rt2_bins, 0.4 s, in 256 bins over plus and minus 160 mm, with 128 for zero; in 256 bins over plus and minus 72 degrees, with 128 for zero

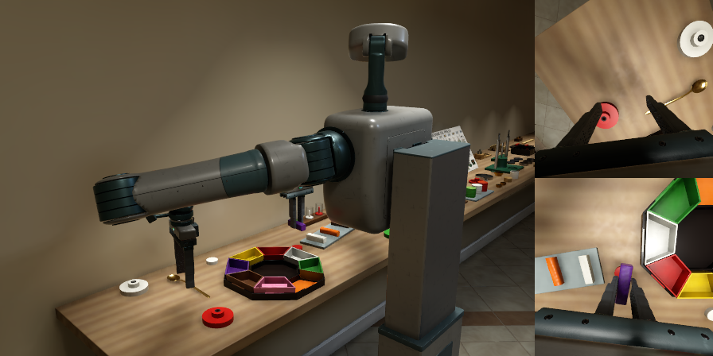R 530 -231 112, 0 -1 -100, 16 99 -1, 24. L 458 344 122, -1 0 -100, 94 -35 -1, 95. Base. Camera -639 1086 764, 69 -68 -26, -71 -71 -1

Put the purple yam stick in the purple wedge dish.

0 129 216 128 128 128 106 215 128 128 128 128 128 128 66 128 128 128
